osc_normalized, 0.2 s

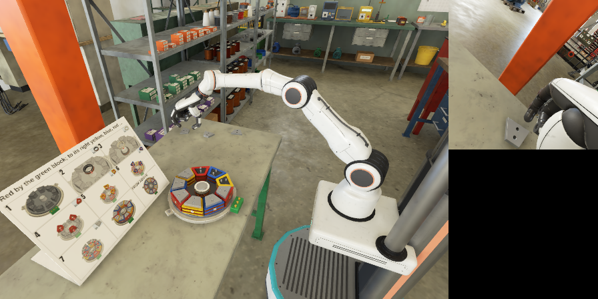R 868 -138 25, 3 0 -100, 98 21 3, 34, tips 22 28 161, 22 105 163, 9 62 105, -14 57 94, -30 56 84. Base. Camera 264 788 660, 32 -75 -58, -92 -39 0

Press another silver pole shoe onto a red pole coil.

[0.024, 0.031, -0.019, 0.000, 0.000, 0.000, 0.51, 0.000, 0.000, 0.000, 0.000, 0.000, 0.000, 0.000, 0.000, 0.000, 0.000, 0.000, 0.000, 0.000, 0.000, 0.000, 0.000, 0.000, 0.000]
